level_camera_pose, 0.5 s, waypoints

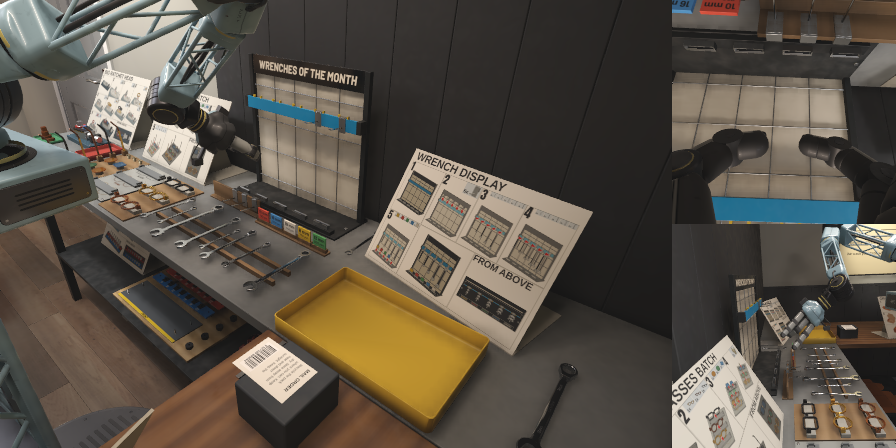R -241 397 1125, 50 64 59, -76 0 65, 29, tips 0 -27 158, 30 124 157, 0 25 160, -30 124 157. Camera 1437, 1 48 88, 100 -3 0
R440599531550564559424500565029t500500500i500500500m500500500r500500500

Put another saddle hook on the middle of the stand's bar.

R421626539549564558423500564029t500499500r500499500
